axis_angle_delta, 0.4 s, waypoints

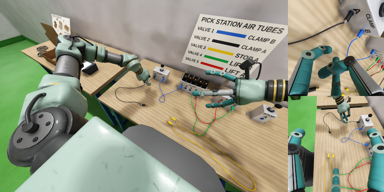R 435 -29 318, 9 81 -58, 83 -38 -40, 142, tips 0 -82 147, 71 41 147, -71 41 147. L 578 309 83, 46 -26 -85, 83 -22 51, 29, tips 0 -28 102, 17 -10 147, -17 -9 146. Base. Head 33 52. Camera 89 42 609, 52 33 -79, 54 -84 0

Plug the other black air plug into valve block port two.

right position: 0.1 0.0 0.0
left position: -11.9 -1.9 -0.3; rotation: 0.08 -0.09 -0.99 28.3; gripper: 2.8; thumb: 0.0 0.0 0.0; index: 0.0 0.0 0.0; middle: 0.0 0.0 0.0
base: 0.0 0.0 0.0
